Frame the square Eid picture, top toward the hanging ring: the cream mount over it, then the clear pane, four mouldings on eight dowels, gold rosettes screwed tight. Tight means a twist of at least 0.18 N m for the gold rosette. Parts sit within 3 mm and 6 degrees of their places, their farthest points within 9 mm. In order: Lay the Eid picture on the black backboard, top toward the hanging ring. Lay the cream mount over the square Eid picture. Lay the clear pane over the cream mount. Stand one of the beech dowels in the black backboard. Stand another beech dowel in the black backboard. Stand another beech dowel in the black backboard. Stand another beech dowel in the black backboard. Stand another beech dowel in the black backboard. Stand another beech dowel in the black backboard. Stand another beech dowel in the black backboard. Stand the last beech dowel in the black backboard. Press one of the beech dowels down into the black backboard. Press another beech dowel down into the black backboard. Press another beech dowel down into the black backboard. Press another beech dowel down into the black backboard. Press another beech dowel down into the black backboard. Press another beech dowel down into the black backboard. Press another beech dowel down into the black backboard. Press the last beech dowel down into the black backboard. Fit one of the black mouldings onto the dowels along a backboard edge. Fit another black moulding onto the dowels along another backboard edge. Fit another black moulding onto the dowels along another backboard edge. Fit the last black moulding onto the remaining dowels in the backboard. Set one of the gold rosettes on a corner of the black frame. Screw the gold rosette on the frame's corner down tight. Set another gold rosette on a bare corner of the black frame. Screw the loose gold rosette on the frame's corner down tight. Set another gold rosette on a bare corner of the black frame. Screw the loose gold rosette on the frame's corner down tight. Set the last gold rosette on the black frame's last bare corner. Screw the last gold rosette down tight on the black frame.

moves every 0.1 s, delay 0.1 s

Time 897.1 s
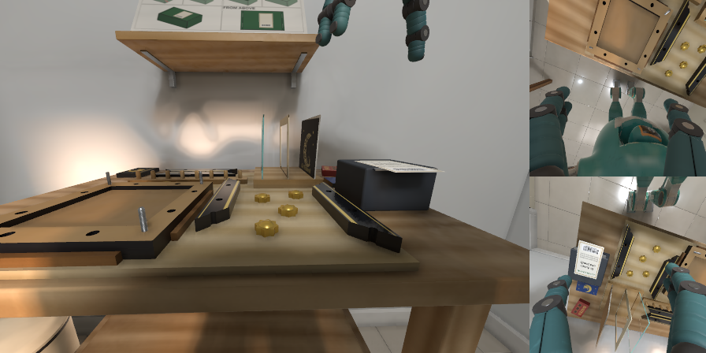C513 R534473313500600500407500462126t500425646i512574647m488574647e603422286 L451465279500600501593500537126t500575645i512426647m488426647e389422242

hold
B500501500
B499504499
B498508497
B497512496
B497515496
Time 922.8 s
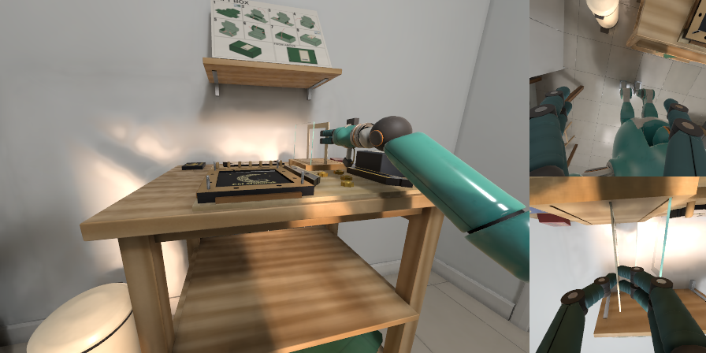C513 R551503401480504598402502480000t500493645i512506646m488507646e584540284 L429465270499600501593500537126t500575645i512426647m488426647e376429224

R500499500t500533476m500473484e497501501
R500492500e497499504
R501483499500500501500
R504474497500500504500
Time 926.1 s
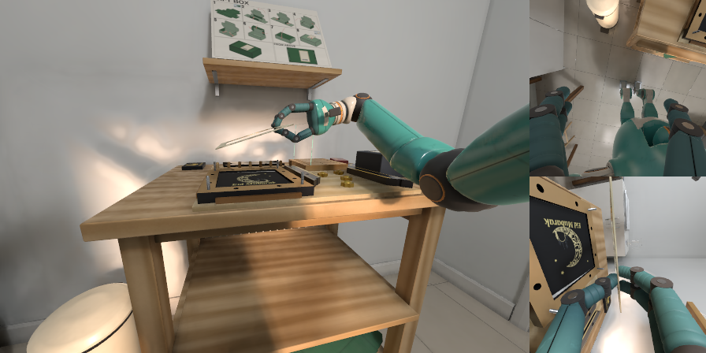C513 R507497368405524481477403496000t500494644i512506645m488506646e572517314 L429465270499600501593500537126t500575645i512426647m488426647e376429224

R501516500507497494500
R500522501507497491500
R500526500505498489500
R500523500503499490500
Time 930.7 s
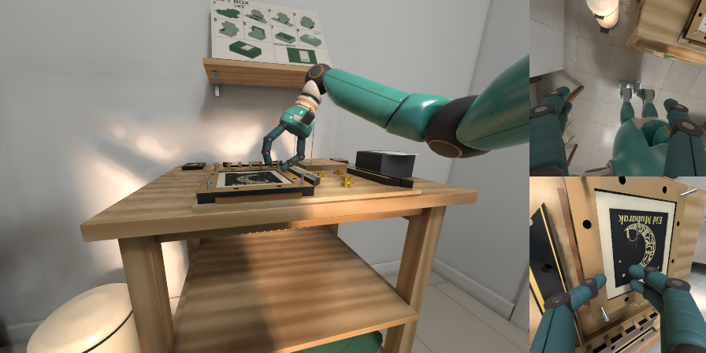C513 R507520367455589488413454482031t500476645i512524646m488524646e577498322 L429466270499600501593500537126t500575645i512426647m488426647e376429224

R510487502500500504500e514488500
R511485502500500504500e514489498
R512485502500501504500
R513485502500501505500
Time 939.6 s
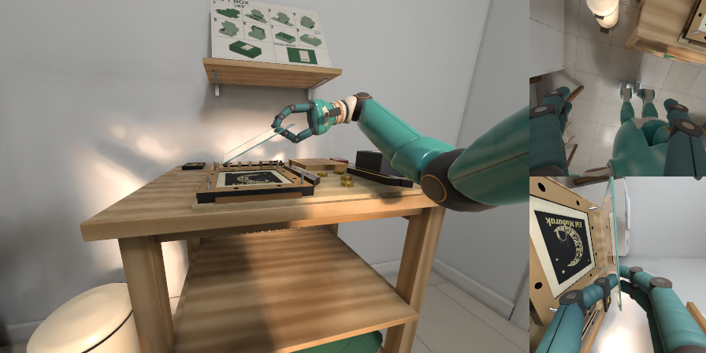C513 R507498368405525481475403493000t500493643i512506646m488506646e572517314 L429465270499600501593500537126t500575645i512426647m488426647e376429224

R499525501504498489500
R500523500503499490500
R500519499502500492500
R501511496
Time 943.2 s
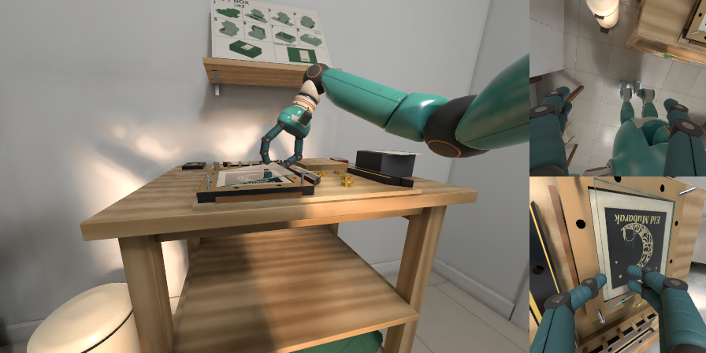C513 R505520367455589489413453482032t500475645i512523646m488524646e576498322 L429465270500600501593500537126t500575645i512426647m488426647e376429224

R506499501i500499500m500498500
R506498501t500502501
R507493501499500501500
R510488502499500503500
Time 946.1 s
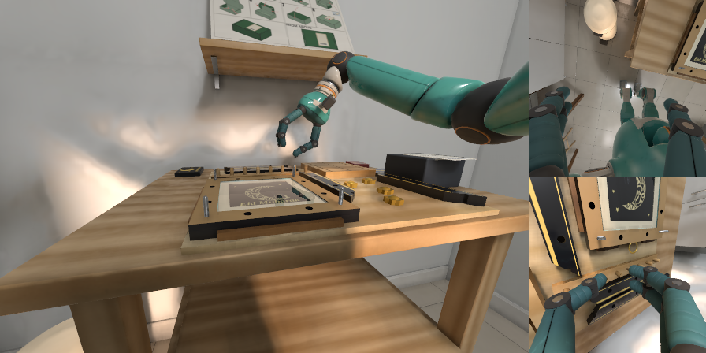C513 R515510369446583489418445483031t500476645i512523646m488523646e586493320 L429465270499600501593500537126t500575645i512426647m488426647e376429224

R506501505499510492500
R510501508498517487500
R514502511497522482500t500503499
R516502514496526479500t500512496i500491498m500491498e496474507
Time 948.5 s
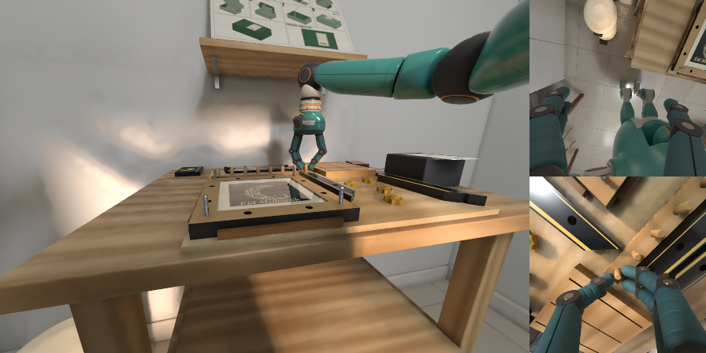C513 R530523380501600500416501554008t500488646i512513647m488513647e579477326 L429465270499600501593500537126t500575645i512426647m488426647e376429224

Rt500500499i500499499m500494499
Rt500502499i500497499m500498499
Rt500506497i500494497m500498498
Rm500498499
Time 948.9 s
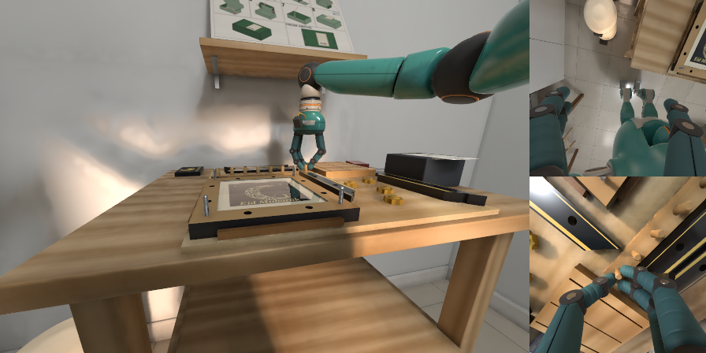C513 R530523380501600500416501554002t500490646i512512647m488507646e579477326 L429465270499600501593500537126t500575645i512426647m488426647e376429224

Rt500506498i500493498m500498499
hold
R500499500
R500491500
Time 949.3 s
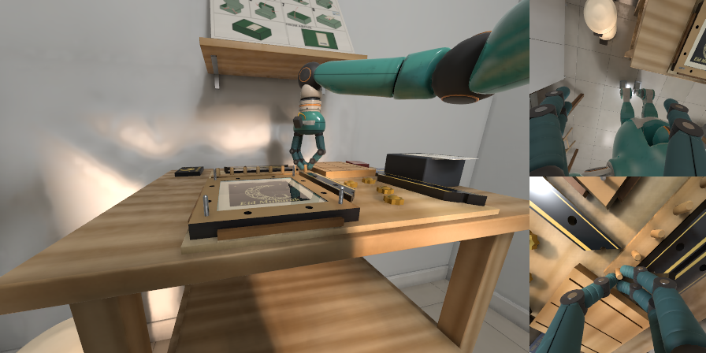C513 R530523380501600500416501554000t500492645i512512648m488505645e579477326 L429465270499600501593500537126t500575645i512426647m488426647e376429224

R500481499
R499470493
R498466483e509479497
R497476463500500501500e525482490
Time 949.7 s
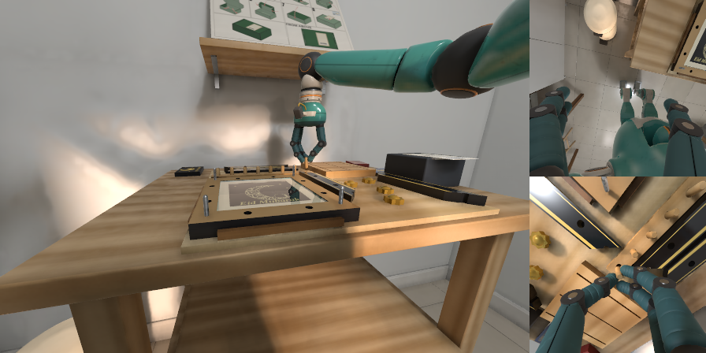C513 R530516379501600500416501554000t500492645i512512648m488505645e579474326 L429465270499600501593500537126t500575645i512426647m488426647e376429224

R496491443500500502500
R495499433500500502500
R493500431499500502500
R493500431499500503500
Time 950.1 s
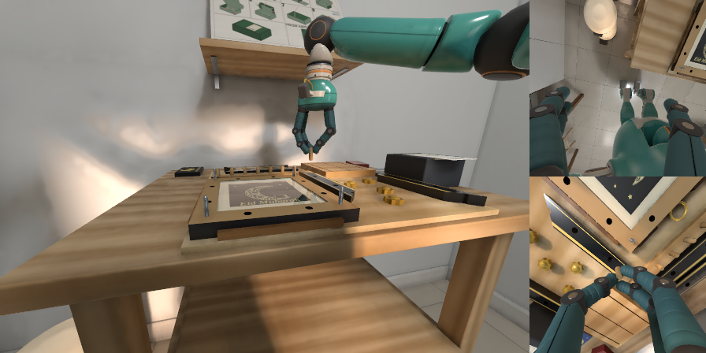C513 R528509358499600501416498554000t500492645i512512648m488505645e591469321 L429465270500600501593500537126t500575645i512426647m488426647e376429224

R494501434
R496504444499500502500e514493490
R496508458
R497514477
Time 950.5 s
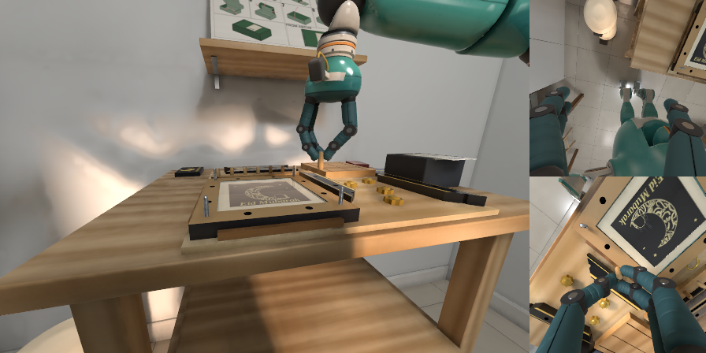C513 R526510330496600501416496554000t500492645i512512648m488505645e600467315 L429465270500600501593500537126t500575645i512426647m488426647e376429224

R498517492t500504498i500492496
R499511499
R500503500
hold
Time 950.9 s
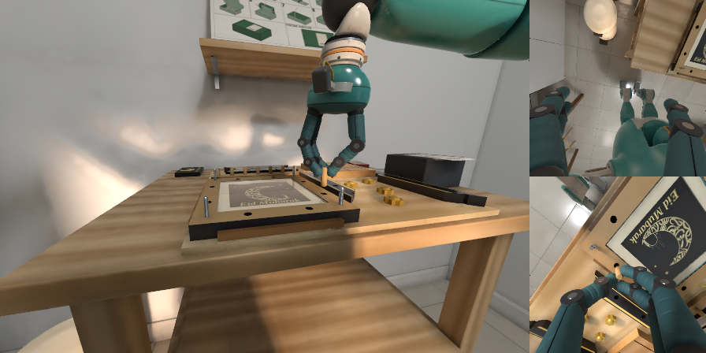C513 R525515324495600500416496554000t500492645i512511647m488505645e601468315 L429466270499600501593500537126t500575645i512426647m488426647e376429224

R500500500
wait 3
R500501499
R500503499
R501505499500500499500
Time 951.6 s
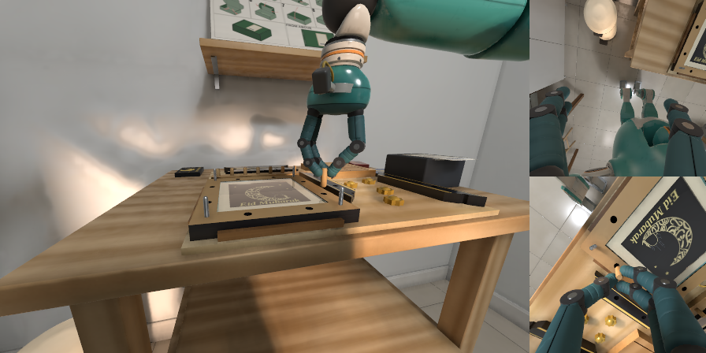C513 R525516323495600500416496554000t500492645i512511647m488505645e601468315 L429466270499600501593500537126t500575645i512426647m488426647e376429224

R500506500
R500506500
R500505500
R500504500
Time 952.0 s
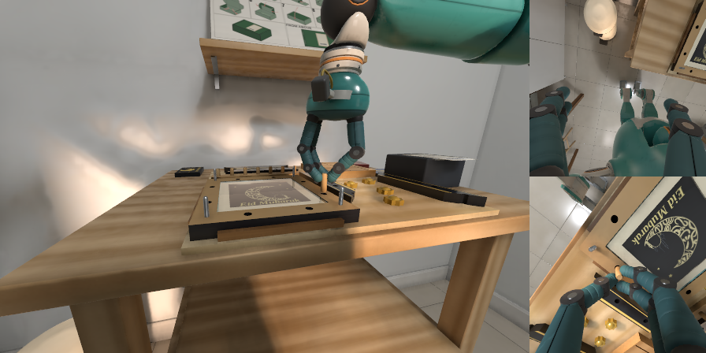C513 R525518323496600500416496554000t500492645i512511647m488505645e601469315 L429466270499600501593500537126t500575645i512426647m488426647e376429224

R500503500
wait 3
Rt500502499i500496499
R500499500t500499500i500499500
R500498500t500498500i500501500m500502500
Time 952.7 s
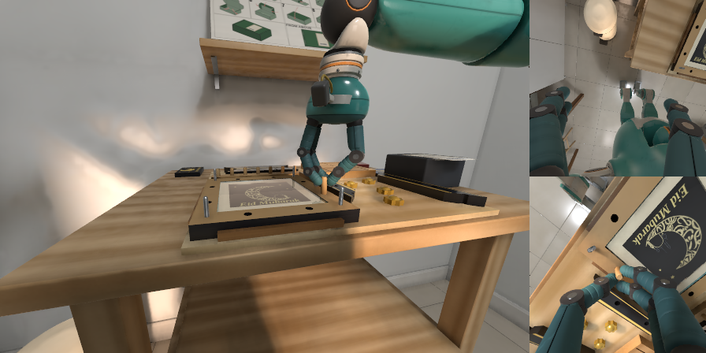C513 R525519323496600500416496554000t500492645i512511647m488505645e601470315 L429466270499600501593500537126t500575645i512426647m488426647e376429224

R500496500t500497500i500503500m500503500
R500489500t500497500i500504499m500505500
R500484503t500494500i500506499m500507501
R499484519i500503499m500507501
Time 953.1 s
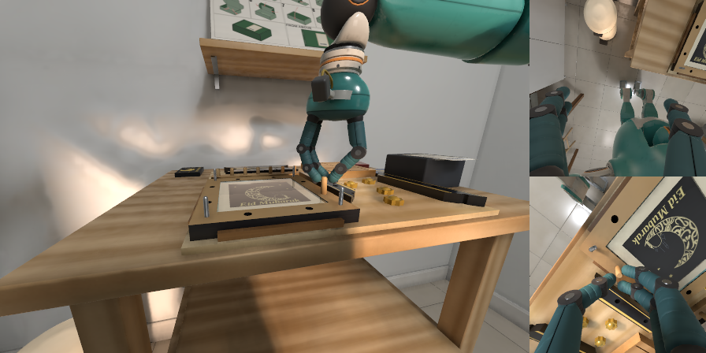C513 R525517323496600500416497554005t500489645i512514647m488507645e601469315 L429466270499600501593500537126t500575645i512426647m488426647e376429224

R497487536500500499500t500496500i500501500m500506501
R495493552i500499500
R495499561500500499500
R495501565500500498500
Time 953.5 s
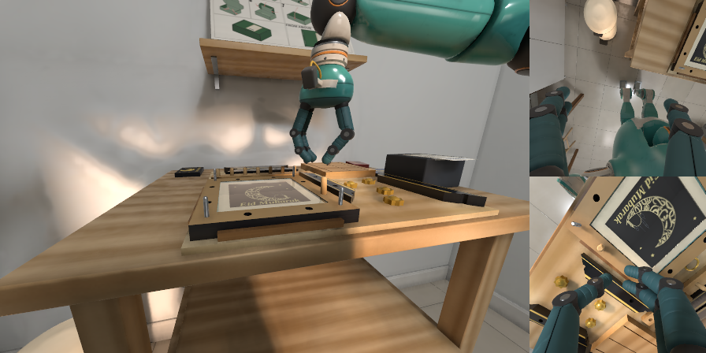C513 R524511338497600500416497554015t500484646i512517646m488515646e596469318 L429466270499600501593500537126t500575645i512426647m488426647e376429224

R495501566m500501500e468502516
R495501565501500498500
R495503560
R496514542
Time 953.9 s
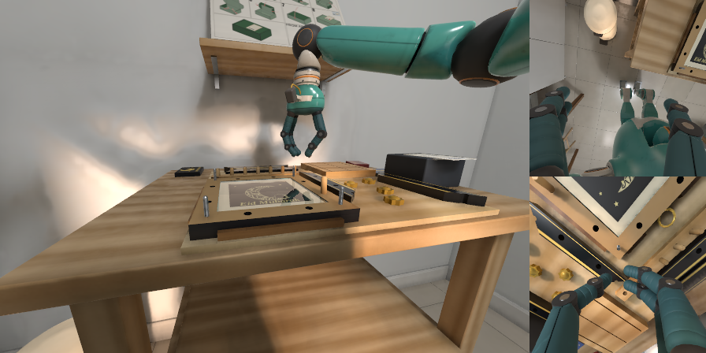C513 R522512366499600499416500554016t500483646i512516646m488516646e582471325 L429465270499600501593500537126t500575645i512426647m488426647e376429224

R499525524502500499500
R500526511
R500520503
R500511500
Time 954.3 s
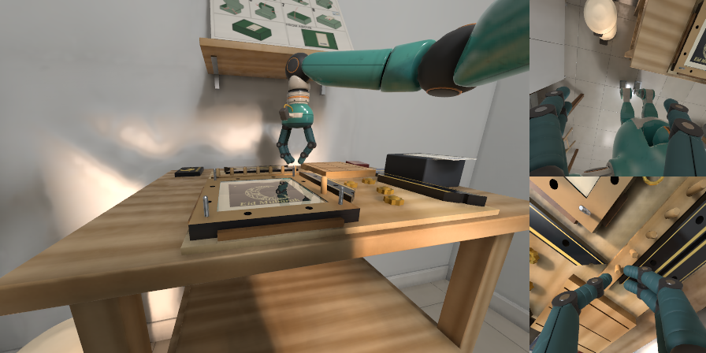C513 R521520379501600500416501554016t500483646i512516646m488516646e574474328 L429465270499600501593500537126t500575645i512426647m488426647e376429224

hold
R500501500
hold
hold
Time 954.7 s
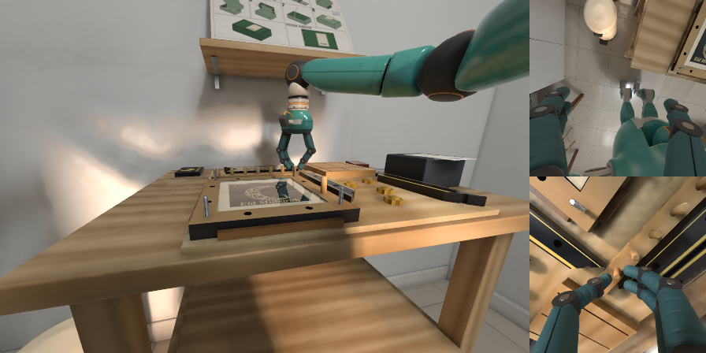C513 R521523379501600500416500554016t500483646i512516646m488516646e574476327 L429465270499600501593500537126t500575645i512426647m488426647e376429224

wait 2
R501501500t500505500i500496500m500496500
hold
R501501500t500505500i500495500m500496500
Rt500505500i500495500m500496500
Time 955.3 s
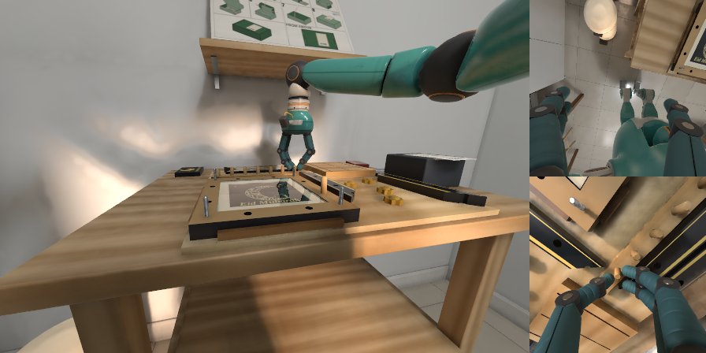C513 R521523379501600501416500554009t500487646i512513646m488513646e574476327 L429465270499600501593500537126t500575645i512426647m488426647e376429224

Rt500505500i500495500m500496500
Rt500501500i500499500m500496500
Ri500500499m500496501
Ri500500499m500496500
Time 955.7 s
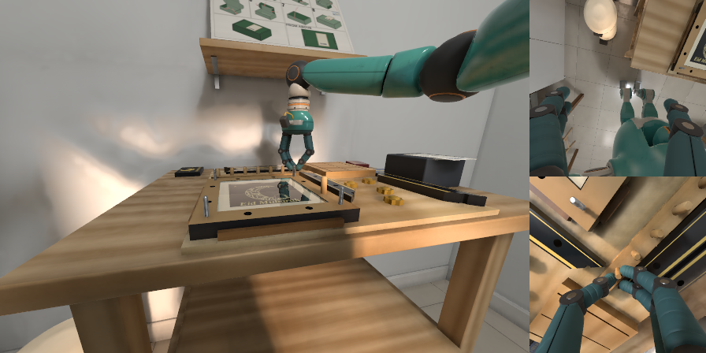C513 R522523379501600501416500554003t500490646i512511647m488509646e575476327 L429465270499600501593500537126t500575645i512426647m488426647e376429224

Rm500496500
Rt500505498i500496499m500500499
Rt500507497i500495498m500499498
Rm500499499
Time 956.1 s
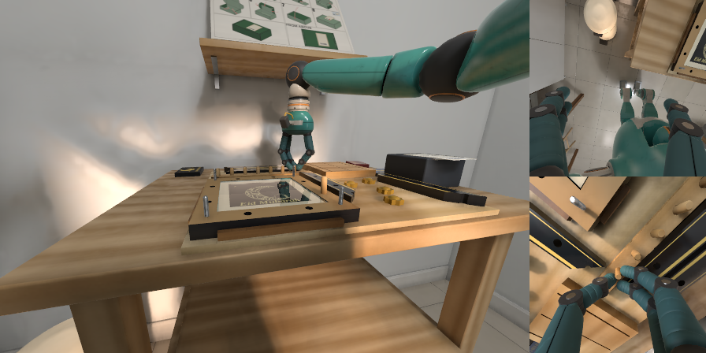C513 R522523379501600501416500554001t500491645i512511646m488506646e575476327 L429465270499600501593500537126t500575645i512426647m488426647e376429224

R500495500i500494498
R500487500t500504499
R500476497
R499466490
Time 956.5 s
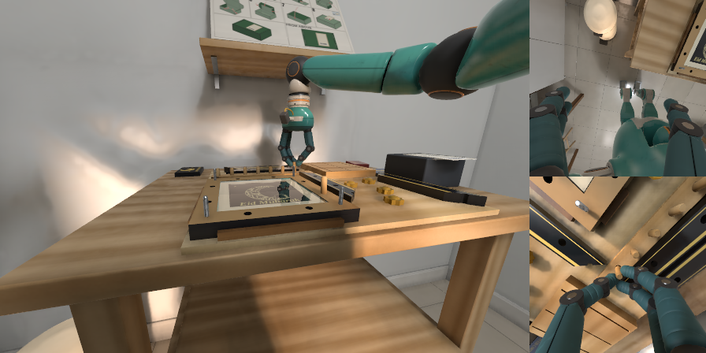C513 R522520378501600500416500554000t500492645i512512647m488505645e574475327 L429465270499600501593500537126t500575645i512426647m488426647e376429224

R497469474e515480495
R495484452500500501500e527484491
R494496437500500502500e532492488
R494500432499500502500
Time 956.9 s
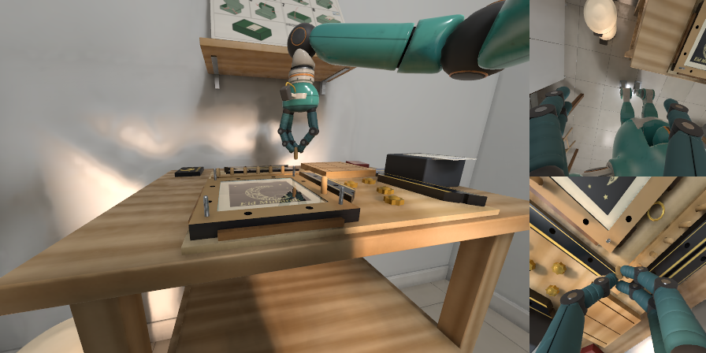C513 R520509363500600501416499554000t500492645i512512647m488505645e581468326 L429465270500600501593500537126t500575645i512426647m488426647e376429224

R493500431
R493501431499500502500
R493500432
R494500432498500502500
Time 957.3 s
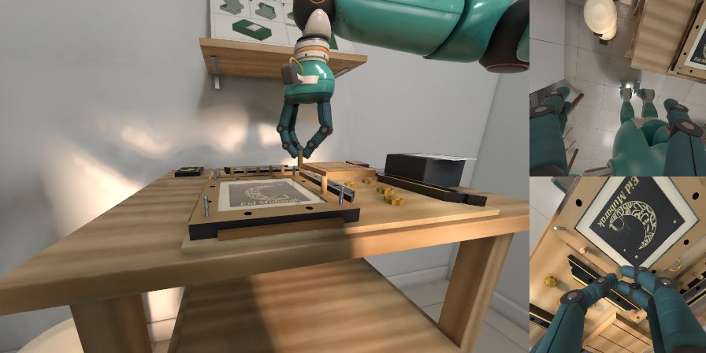C513 R517509334497600502416496554000t500492645i512512647m488505645e590467321 L429465270500600501593500537126t500575645i512426647m488426647e376429224

R494502439
R495506451499500501500
R496511468499500501500
R498516486e500503500
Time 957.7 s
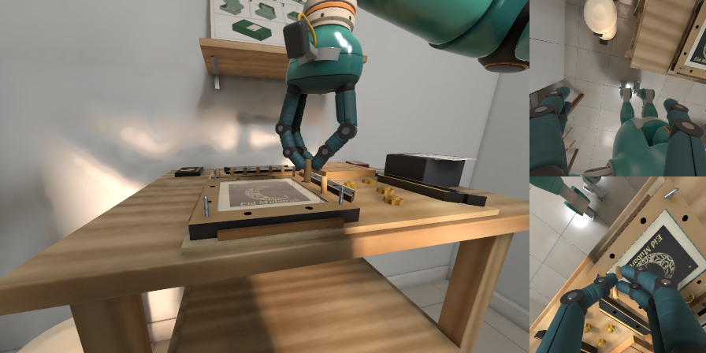C513 R515511310495600501416495554000t500492645i512512647m488505645e590467321 L429465270500600501593500537126t500575645i512426647m488426647e376429224

R499514497e502502499
R500507500e502504500
Re501502500
hold
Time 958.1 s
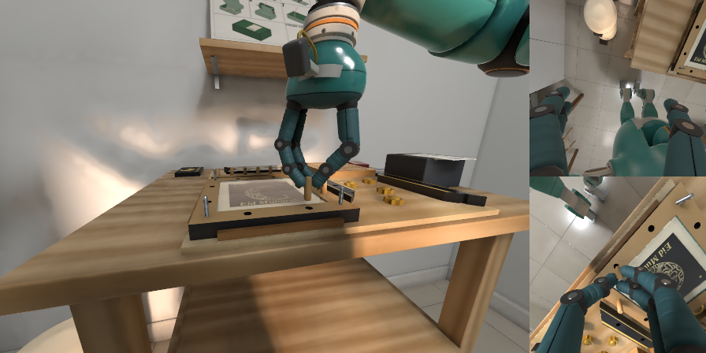C513 R514515308495600500416496554000t500492645i512512647m488505645e590468321 L429465271500600500593500537126t500575645i512426647m488426647e376428224

hold
hold
hold
hold
R501501498503500500500
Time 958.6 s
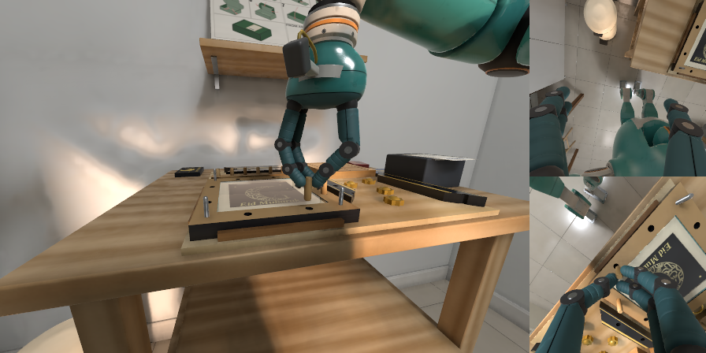C513 R514515308494600500416495554000t500492645i512512647m488505645e590468321 L429466270499600501593500537126t500575645i512426647m488426647e376429224

R502503496505500501500
R502505497504500500500
R501507499
R500507500
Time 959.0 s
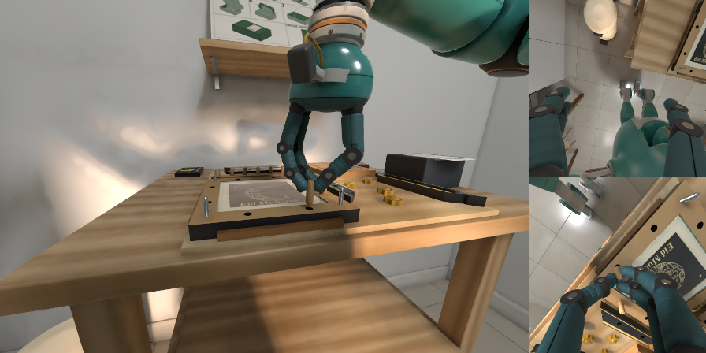C513 R515517307494600505416492553000t500492645i512512647m488505645e590468321 L429466270499600501593500537126t500575645i512426647m488426647e376429224

R500505500
R500504500
R500503500
hold
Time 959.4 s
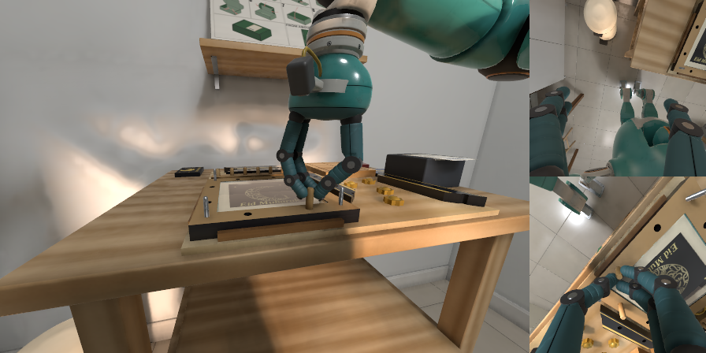C513 R515519307494600505416492553000t500492645i512512647m488505645e590470321 L429466270499600501593500537126t500575645i512426647m488426647e376429224

hold
Rt500502499i500497499
R500500500t500501500i500499500
R500498500t500498500i500502500m500502500
R500496500t500497500i500503500m500503500
R500490500t500496500i500504500m500505500
R500484503t500493500i500505500m500508501
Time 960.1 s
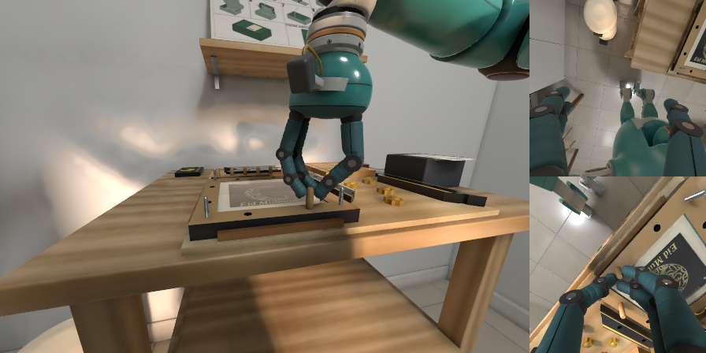C513 R515518307494600505416493553002t500490646i512514647m488506645e590469321 L429466270499600501593500537126t500575645i512426647m488426647e376429224

R499484518i500503500m500508501
R498487536499500500500i500500499
R498493552499500499500i500499500m500504501
R498498562499500498500
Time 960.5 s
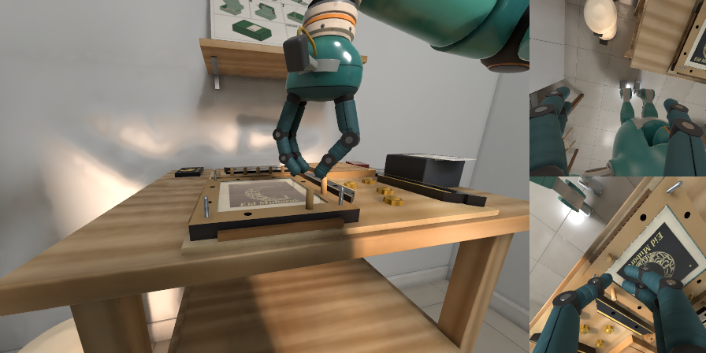C513 R515512315494600504416493554015t500484646i512517647m488514646e591467321 L429466270499600501593500537126t500575645i512426647m488426647e376429224

R497501566499500498500
R496501567499500498500
R497501567499500498500
R497501566
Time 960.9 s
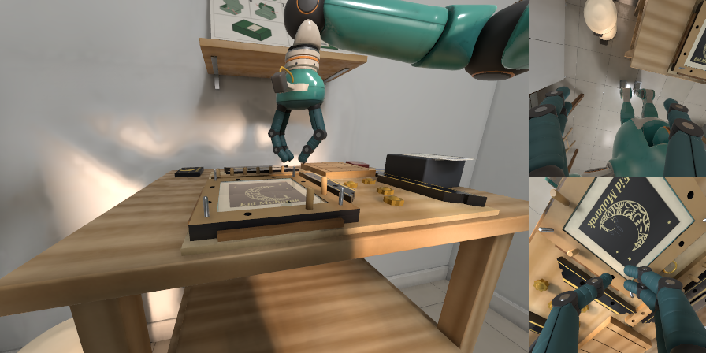C513 R514512343497600502416497554016t500483646i512517647m488516647e586469324 L429466270499600501593500537126t500575645i512426647m488426647e376429224

R497501565500500499500e470498510
R497504560500500498500
R497513543
R498524523
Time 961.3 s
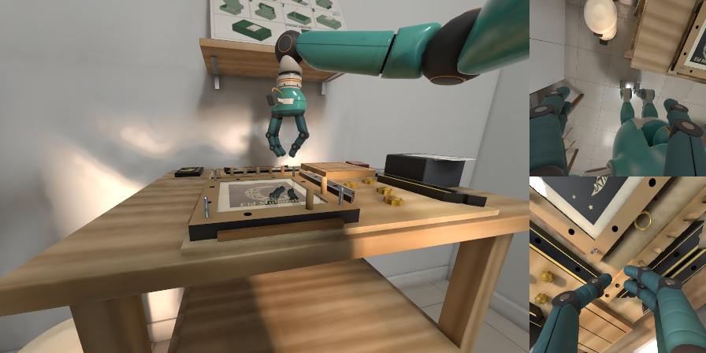C513 R513513371500600500416500554016t500483646i512516647m488516647e572469328 L429466270499600501593500537126t500575645i512426647m488426647e376429224

R499525510
R500520503
R499512500
hold
